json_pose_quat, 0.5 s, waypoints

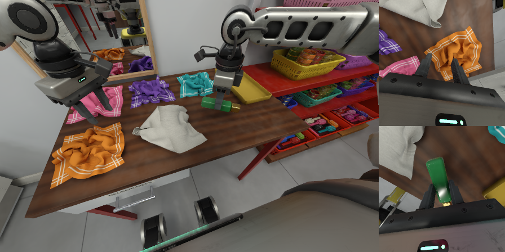R 406 -219 821, 0 0 -100, 81 -58 0, 32. L 431 141 851, 0 0 -100, -80 60 0, 46. Base. Head -17 50. Camera 114 -23 1099, 61 -19 -77, -30 -96 0
{"right": {"position": [0.406, -0.219, 0.821], "rotation": [0.000, -0.889, -0.457, -0.002], "gripper": 0.032}, "left": {"position": [0.431, 0.141, 0.851], "rotation": [0.001, -0.450, 0.893, 0.002], "gripper": 0.046}, "base": [0.000, 0.000, 0.000], "head": [-0.300, 0.876]}

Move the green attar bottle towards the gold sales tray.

{"right": {"position": [0.394, -0.295, 0.801], "rotation": [-0.002, -0.752, -0.659, -0.001], "gripper": 0.029}, "left": {"position": [0.448, 0.052, 0.832], "rotation": [0.003, -0.580, 0.815, 0.000]}}
